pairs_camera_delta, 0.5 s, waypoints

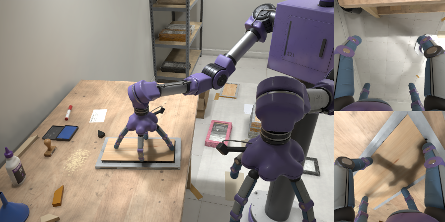R -100 157 1270, 0 85 53, -6 53 -85, 124, tips 0 -74 179, 122 0 175, 0 69 179, -121 0 176. L 244 211 705, 9 86 50, -56 -38 74, 195, tips 0 110 179, 110 0 179, 0 -110 179, -110 0 179. Camera 855, -4 -84 -54

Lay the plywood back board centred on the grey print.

R: position x=-1 y=+8 z=+5 rotation rx=-0.6 ry=+0.1 rz=-0.1 grip=-15 thumb thumb_x=+0 thumb_y=+15 thumb_z=-1 index index_x=+0 index_y=+0 index_z=+0 middle middle_x=+0 middle_y=-21 middle_z=-4 ring ring_x=+0 ring_y=+0 ring_z=+0 | L: position x=+0 y=+0 z=+0
